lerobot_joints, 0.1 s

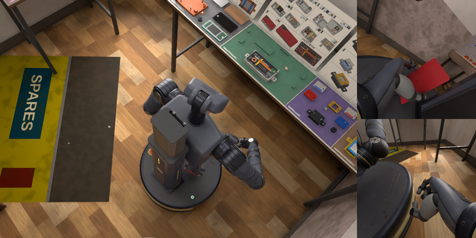R joints 19 30 -60 73 99 -61 -53, 286 -72 282, -61 20 -77, 28 96 4, 11, tips 18 28 107, 18 65 108, 7 43 75, -10 40 66, -21 39 59. L joints -6 22 -68 87 98 -49 -33, 9 -88 349, -89 -37 -28, -39 92 1, 74, tips 15 -2 125, 24 -90 125, 6 -92 125, -10 -43 56, -22 -42 51. Torso joints 355. Base. Camera -400 -314 2164, 29 27 -92, 74 -67 4
{"right_j1.pos": 19.1, "right_j2.pos": 30.1, "right_j3.pos": -59.8, "right_j4.pos": 72.6, "right_j5.pos": 98.6, "right_j6.pos": -61.1, "right_j7.pos": -53.1, "right_grip.pos": 12, "right_thumb_x.pos": 17.6, "right_thumb_y.pos": 28.3, "right_thumb_z.pos": 106.7, "right_index_x.pos": 17.7, "right_index_y.pos": 65.5, "right_index_z.pos": 107.7, "right_middle_x.pos": 6.7, "right_middle_y.pos": 43.3, "right_middle_z.pos": 74.6, "right_ring_x.pos": -9.6, "right_ring_y.pos": 40.2, "right_ring_z.pos": 65.9, "right_little_x.pos": -20.7, "right_little_y.pos": 39.0, "right_little_z.pos": 59.5, "left_j1.pos": -5.9, "left_j2.pos": 22.3, "left_j3.pos": -68.2, "left_j4.pos": 86.8, "left_j5.pos": 98.1, "left_j6.pos": -49.0, "left_j7.pos": -32.7, "left_grip.pos": 77, "left_thumb_x.pos": 14.9, "left_thumb_y.pos": -2.0, "left_thumb_z.pos": 124.5, "left_index_x.pos": 24.1, "left_index_y.pos": -90.5, "left_index_z.pos": 125.4, "left_middle_x.pos": 6.2, "left_middle_y.pos": -91.6, "left_middle_z.pos": 125.2, "left_ring_x.pos": -10.0, "left_ring_y.pos": -43.2, "left_ring_z.pos": 55.7, "left_little_x.pos": -21.7, "left_little_y.pos": -42.0, "left_little_z.pos": 51.2, "t1.pos": 355.1, "forward.pos": 0.0, "left.pos": 0.0, "turn_left.pos": 0.0}

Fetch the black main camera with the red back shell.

{"right_j1.pos": 19.1, "right_j2.pos": 30.1, "right_j3.pos": -59.8, "right_j4.pos": 72.6, "right_j5.pos": 98.6, "right_j6.pos": -61.1, "right_j7.pos": -53.1, "right_grip.pos": 12, "right_thumb_x.pos": 17.6, "right_thumb_y.pos": 27.9, "right_thumb_z.pos": 107.5, "right_index_x.pos": 17.7, "right_index_y.pos": 65.5, "right_index_z.pos": 107.7, "right_middle_x.pos": 6.6, "right_middle_y.pos": 43.3, "right_middle_z.pos": 74.7, "right_ring_x.pos": -10.5, "right_ring_y.pos": 39.7, "right_ring_z.pos": 65.8, "right_little_x.pos": -20.7, "right_little_y.pos": 39.0, "right_little_z.pos": 59.3, "left_j1.pos": -5.9, "left_j2.pos": 21.5, "left_j3.pos": -67.8, "left_j4.pos": 84.7, "left_j5.pos": 98.8, "left_j6.pos": -49.5, "left_j7.pos": -34.4, "left_grip.pos": 62, "left_thumb_x.pos": 15.7, "left_thumb_y.pos": -12.0, "left_thumb_z.pos": 125.1, "left_index_x.pos": 22.9, "left_index_y.pos": -84.2, "left_index_z.pos": 125.4, "left_middle_x.pos": 6.1, "left_middle_y.pos": -89.2, "left_middle_z.pos": 125.2, "left_ring_x.pos": -10.1, "left_ring_y.pos": -43.5, "left_ring_z.pos": 55.4, "left_little_x.pos": -21.0, "left_little_y.pos": -41.2, "left_little_z.pos": 51.8, "t1.pos": 355.1, "forward.pos": 0.0, "left.pos": 0.1, "turn_left.pos": 0.0}
